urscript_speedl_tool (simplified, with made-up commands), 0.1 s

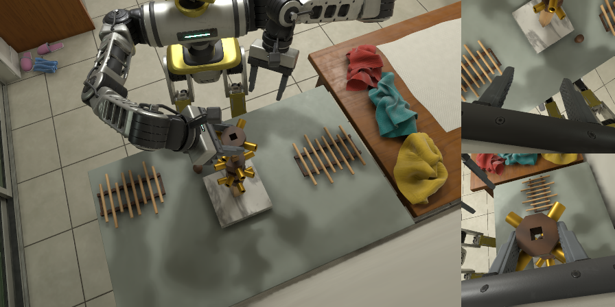R -20 595 307, 66 71 26, 37 0 -93, 51. L 66 664 484, -14 93 -34, -92 0 39, 66. Base. Camera 1005, -4 91 42, 100 4 0

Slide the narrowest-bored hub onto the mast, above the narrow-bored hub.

right: speedl(in_tool([-0.007, 0.005, 0.009, 0.00, 0.00, 0.00]), a=5)
right: rq_move(160)
left: speedl(in_tool([0.000, 0.000, 0.000, 0.00, 0.00, 0.00]), a=5)
left: rq_move(101)
set_base([0.000, 0.000, 0.00])
